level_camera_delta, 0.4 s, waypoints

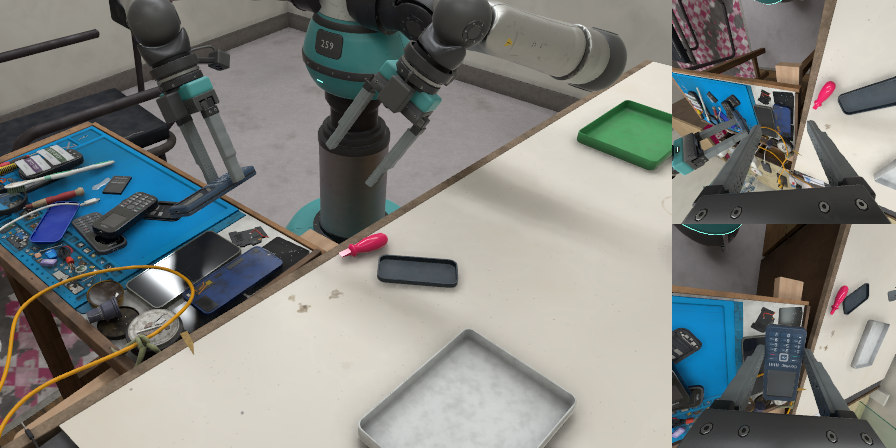R -166 480 739, 35 88 -31, 68 -47 -56, 55. L 24 435 710, -55 84 -3, 70 44 -57, 66. Camera 606, 0 61 79, 100 0 0

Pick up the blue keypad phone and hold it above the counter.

R502448522471498462490 L488454556523498529500
